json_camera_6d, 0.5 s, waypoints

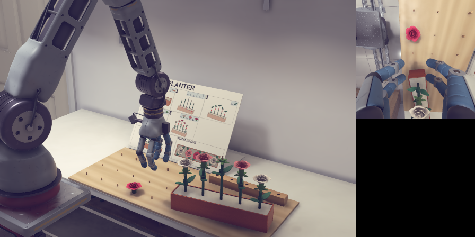R -71 130 1463, 1 93 36, 52 -31 80, 44, tips 18 -30 147, 18 30 146, -18 30 146, -18 -31 147. Base. Camera 802, 0 -93 -37
{"arm": {"position": [-0.071, 0.130, 1.463], "rotation": [-0.855, -0.176, 0.487, 0.518, -0.310, 0.797], "gripper": 0.044, "thumb": [0.018, -0.030, 0.147], "index": [0.018, 0.030, 0.146], "middle": [-0.018, 0.030, 0.146], "ring": [-0.018, -0.031, 0.147]}, "base": [0.000, 0.000, 0.000]}

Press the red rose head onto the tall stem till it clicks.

{"arm": {"position": [-0.142, 0.180, 1.519], "rotation": [-0.827, -0.202, 0.524, 0.562, -0.305, 0.769], "gripper": 0.044, "thumb": [0.018, -0.030, 0.147], "index": [0.018, 0.030, 0.147], "middle": [-0.018, 0.030, 0.146], "ring": [-0.018, -0.030, 0.147]}, "base": [0.000, 0.000, 0.000]}
